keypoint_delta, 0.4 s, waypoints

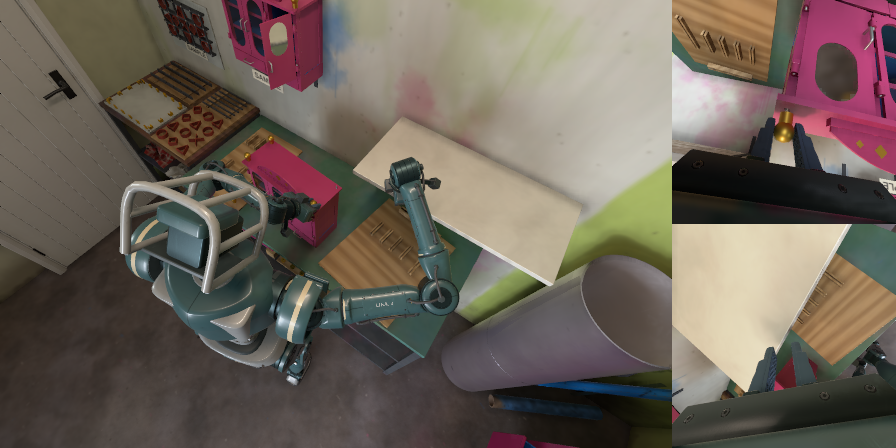R 217 768 572, 15 91 39, 12 37 -92, 22. L -48 903 615, 50 64 58, -76 1 65, 25. Base. Camera 1234, 3 86 51, 100 -3 0

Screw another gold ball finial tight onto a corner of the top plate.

R500500500 L490504512531500479513501475 B500500500
